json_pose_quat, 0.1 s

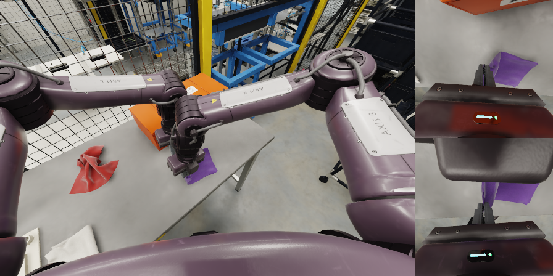R 373 50 99, -3 16 -99, 52 -84 -16, 4. L 469 92 97, -14 10 -98, 40 -90 -15, 3. Base. Head -6 53. Camera 131 -6 622, 60 -6 -80, -10 -100 0
{"right": {"position": [0.373, 0.050, 0.099], "rotation": [0.083, -0.960, -0.268, -0.005], "gripper": 0.004}, "left": {"position": [0.469, 0.092, 0.097], "rotation": [0.066, -0.973, -0.212, 0.060], "gripper": 0.003}, "base": [0.000, 0.000, 0.000], "head": [-0.099, 0.919]}

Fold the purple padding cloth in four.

{"right": {"position": [0.374, 0.047, 0.097], "rotation": [0.087, -0.962, -0.260, -0.007], "gripper": 0.000}, "left": {"position": [0.473, 0.087, 0.098], "rotation": [0.071, -0.975, -0.204, 0.058], "gripper": 0.000}}
